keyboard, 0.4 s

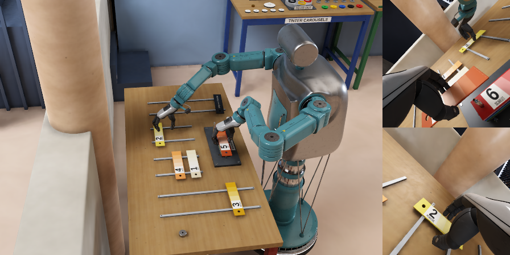R -101 1277 1648, 1 100 0, -99 1 -15, 51, tips 15 14 124, 21 80 125, 4 80 126. L 175 1200 1462, 0 100 -1, 99 0 15, 40, tips 15 -18 124, 21 -72 125, 4 -74 125. Base. Camera 1333, 2 61 79, 100 -2 0

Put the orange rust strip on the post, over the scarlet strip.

R> a27 f11 w7 L> d9 f3 w87 x15
